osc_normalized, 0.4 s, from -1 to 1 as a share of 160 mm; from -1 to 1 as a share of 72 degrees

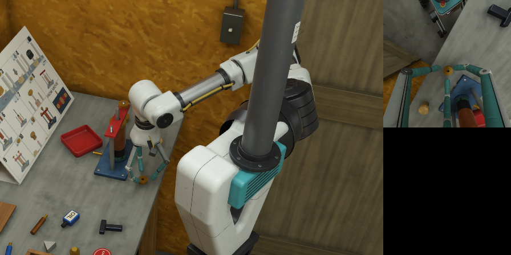R 432 -220 855, 0 0 -100, 88 48 0, 40, tips 0 -26 200, 23 13 199, -23 14 199. Base. Camera -365 636 2078, 45 -60 -66, -76 -65 8

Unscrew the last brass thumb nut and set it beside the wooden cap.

[0.040, -0.016, 0.542, 0.000, 0.001, -0.079, 0.54, 0.000, 0.000, 0.000, 0.000, 0.000, 0.000, 0.000, 0.000, 0.000, 0.000, 0.000, 0.000]
